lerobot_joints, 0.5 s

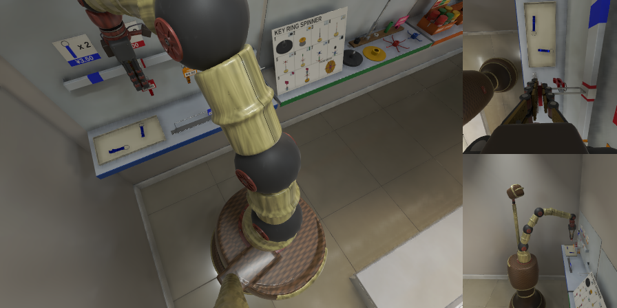R joints -6 20 7 83 0 69 -72, 650 71 295, 1 0 -100, 98 -20 1, 9. Torso joints 155. Base. Camera 27 154 826, 36 -28 -89, -61 -79 0
{"j1.pos": -6.5, "j2.pos": 19.6, "j3.pos": 7.3, "j4.pos": 83.2, "j5.pos": -0.1, "j6.pos": 69.2, "j7.pos": -71.9, "grip.pos": 7, "t1.pos": 155.0, "forward.pos": 0.0, "left.pos": 0.0, "turn_left.pos": 0.0}

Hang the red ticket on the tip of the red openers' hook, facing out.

{"j1.pos": -6.5, "j2.pos": 19.7, "j3.pos": 7.2, "j4.pos": 83.0, "j5.pos": -0.2, "j6.pos": 69.2, "j7.pos": -71.9, "grip.pos": 16, "t1.pos": 155.0, "forward.pos": 0.0, "left.pos": 0.0, "turn_left.pos": 0.0}
